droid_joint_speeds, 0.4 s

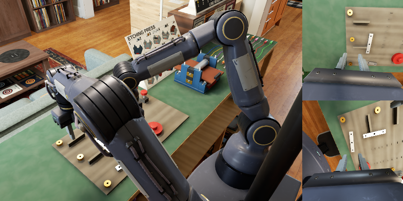R joints -34 38 12 90 -23 69 -23, 400 53 177, 0 0 -100, 98 -20 0, 34. L joints -15 34 -6 79 -17 71 11, 529 173 177, 0 0 -100, -8 -100 0, 34. Torso joints 530. Base. Camera -9 443 773, 49 -60 -64, -77 -64 1

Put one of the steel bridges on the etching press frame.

[0.00, 0.04, -0.01, 0.04, -0.02, -0.07, 0.02, 0.69, 0.00, 0.00, 0.00, 0.00, 0.00, 0.00, 0.00, 0.69, 0.000, 0.000, 0.000, 0.000]
